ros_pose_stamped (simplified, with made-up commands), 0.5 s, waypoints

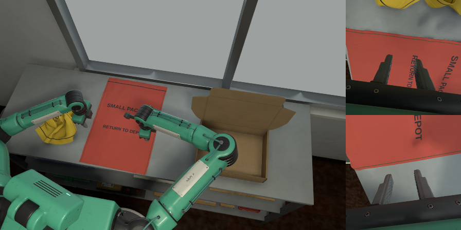R 542 -150 137, 1 1 -100, 100 -1 1, 40. L 560 163 132, -1 0 -100, 100 -8 0, 40. Base. Camera 5 -367 1457, 45 8 -89, 17 -98 0
right_pose: {position: {x: 0.5417, y: -0.1502, z: 0.1366}, orientation: {x: -0.709, y: -0.705, z: -0.008, w: 0.001}}
right_gripper: {position: 0.0397}
left_pose: {position: {x: 0.5604, y: 0.1630, z: 0.1324}, orientation: {x: -0.735, y: -0.678, z: 0.003, w: 0.000}}
left_gripper: {position: 0.0402}
base: {forward: 0.0000, left: 0.0000, turn_left: 0.000}

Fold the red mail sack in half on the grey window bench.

right_pose: {position: {x: 0.6506, y: -0.1524, z: 0.1032}, orientation: {x: -0.715, y: -0.699, z: -0.011, w: -0.001}}
right_gripper: {position: 0.0399}
left_pose: {position: {x: 0.6555, y: 0.1674, z: 0.0991}, orientation: {x: -0.714, y: -0.700, z: 0.001, w: -0.002}}
left_gripper: {position: 0.0394}
base: {forward: -0.0001, left: -0.0001, turn_left: 0.000}
